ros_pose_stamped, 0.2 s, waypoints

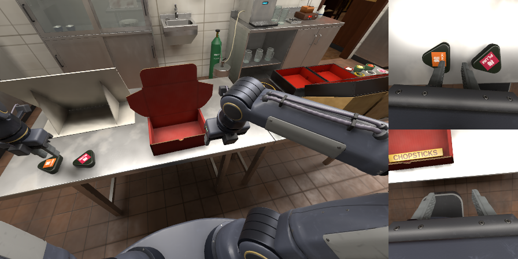R 338 -171 146, 31 0 -95, -1 -100 0, 70. L 466 412 80, 13 -1 -99, -12 -99 -1, 31. Base. Camera 48 -18 548, 65 -16 -74, -23 -97 0
right_pose: {position: {x: 0.3384, y: -0.1707, z: 0.1464}, orientation: {x: 0.988, y: -0.002, z: 0.157, w: 0.001}}
right_gripper: {position: 0.0700}
left_pose: {position: {x: 0.4657, y: 0.4116, z: 0.0798}, orientation: {x: 0.996, y: -0.058, z: 0.064, w: 0.001}}
left_gripper: {position: 0.0310}
base: {forward: 0.0000, left: 0.0000, turn_left: 0.000}

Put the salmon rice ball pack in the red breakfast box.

right_pose: {position: {x: 0.3385, y: -0.1706, z: 0.1464}, orientation: {x: 0.988, y: -0.002, z: 0.157, w: 0.001}}
left_pose: {position: {x: 0.4666, y: 0.4541, z: 0.0738}, orientation: {x: 0.998, y: -0.018, z: 0.068, w: 0.002}}
base: {forward: 0.0000, left: -0.0001, turn_left: 0.000}
